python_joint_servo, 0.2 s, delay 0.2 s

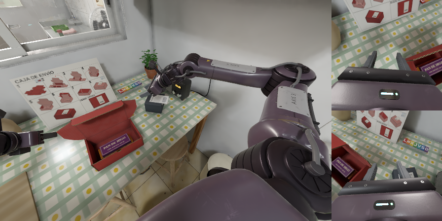R joints 100 73 -102 106 -36 4 82, 611 -243 204, 63 46 -62, 65 -75 10, 57. L joints 99 60 -102 104 -47 -10 107, 620 209 164, 60 -27 -76, -41 -91 0, 57. Torso joints 629. Base. Camera 122 -46 591, 58 -39 -72, -56 -83 0
right.servo_j([1.754, 1.276, -1.776, 1.851, -0.628, 0.077, 1.437])
right.gripper.move(0.057)
left.servo_j([1.734, 1.052, -1.772, 1.818, -0.812, -0.171, 1.866])
left.gripper.move(0.057)
torso.move(0.629)
base.move(0.000, 0.000, 0.000)

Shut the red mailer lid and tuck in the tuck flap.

right.servo_j([1.745, 1.100, -1.778, 1.768, -0.791, -0.082, 1.764])
left.servo_j([1.735, 1.055, -1.771, 1.823, -0.814, -0.172, 1.867])
